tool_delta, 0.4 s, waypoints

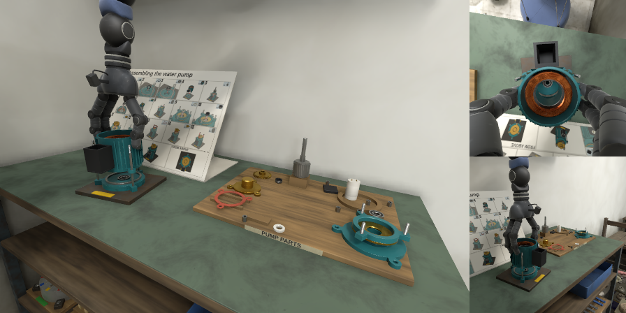R -303 158 616, -5 100 -8, -92 -1 39, 94, tips 0 -57 177, 15 58 179, -15 60 178. Base. Camera 303, 1 30 95, 100 -4 0

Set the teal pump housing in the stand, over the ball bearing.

R498499529500500500485t500529496i500478499m500477499 B500500500
